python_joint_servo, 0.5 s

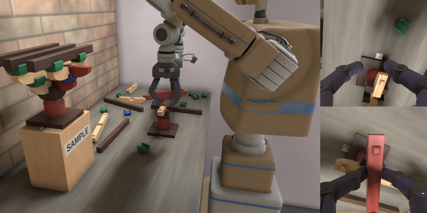R joints 121 8 -96 112 -69 24 88, 304 -43 175, -1 13 -99, -36 92 13, 12, tips 0 -14 145, 0 14 146. L joints 128 7 -104 113 -68 28 32, 313 88 172, 0 0 -100, 96 26 0, 28, tips 0 22 146, 0 -22 146. Torso joints 428. Base. Camera 157 892 487, 20 -91 -37, -98 -22 1
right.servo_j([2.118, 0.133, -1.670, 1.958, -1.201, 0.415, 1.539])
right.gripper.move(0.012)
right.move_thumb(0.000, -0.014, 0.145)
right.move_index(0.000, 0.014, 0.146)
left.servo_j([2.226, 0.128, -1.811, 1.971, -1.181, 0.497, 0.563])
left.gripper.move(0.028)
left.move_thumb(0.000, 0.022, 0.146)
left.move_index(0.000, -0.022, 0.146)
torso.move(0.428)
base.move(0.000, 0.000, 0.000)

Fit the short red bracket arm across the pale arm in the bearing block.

right.servo_j([2.099, 0.067, -1.675, 1.892, -1.233, 0.358, 1.850])
right.gripper.move(0.001)
right.move_thumb(0.000, 0.014, 0.130)
right.move_index(0.000, -0.023, 0.123)
left.servo_j([2.227, 0.128, -1.810, 1.971, -1.181, 0.498, 0.563])
left.move_thumb(0.000, 0.023, 0.146)
